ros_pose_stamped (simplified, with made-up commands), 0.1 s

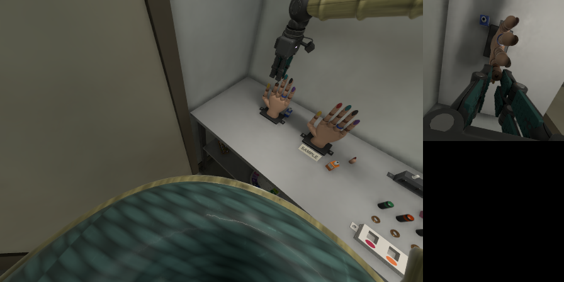R 796 16 980, 0 0 -100, -92 40 0, 16. Camera 115 29 1367, 51 23 -83, 41 -91 0
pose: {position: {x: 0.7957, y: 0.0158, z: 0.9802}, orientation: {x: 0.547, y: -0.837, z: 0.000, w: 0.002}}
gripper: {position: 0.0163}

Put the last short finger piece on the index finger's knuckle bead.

pose: {position: {x: 0.7960, y: 0.0157, z: 0.9668}, orientation: {x: 0.547, y: -0.837, z: 0.000, w: 0.002}}
gripper: {position: 0.0004}
